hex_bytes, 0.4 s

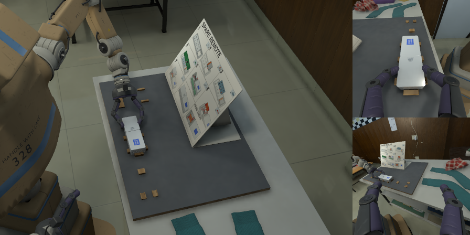R -161 945 542, 66 31 68, 65 21 -73, 126, tips 0 -74 146, 0 74 147. L -108 1158 1060, 24 57 -78, -96 0 -29, 47, tips 0 31 146, 0 -33 146. Base. Camera 2006, 4 73 69, 100 -5 0

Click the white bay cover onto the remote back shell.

7FD7FF7F58008008000008008008008008008007A580283C800800800BE9800800800800800800800800800
